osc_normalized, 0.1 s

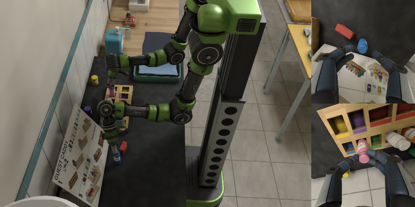R 531 -108 119, 17 3 -99, 13 99 5, 16, tips 0 -16 145, 12 16 146, -12 17 146. L 448 340 125, -9 -2 -100, -25 97 0, 43, tips 0 31 145, 12 -29 147, -12 -29 146. Base. Camera 234 1195 1416, 2 -67 -74, -100 -5 2

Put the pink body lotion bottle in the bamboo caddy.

[0.000, 0.000, -0.014, 0.000, 0.000, 0.000, 0.98, 0.000, 0.000, 0.000, 0.000, 0.000, 0.000, 0.000, 0.000, 0.000, 0.000, 0.000, 0.000, 0.000, 0.000, 0.000, 0.32, 0.000, 0.000, 0.000, 0.000, 0.000, 0.000, 0.000, 0.000, 0.000, 0.000, 0.000, 0.000]
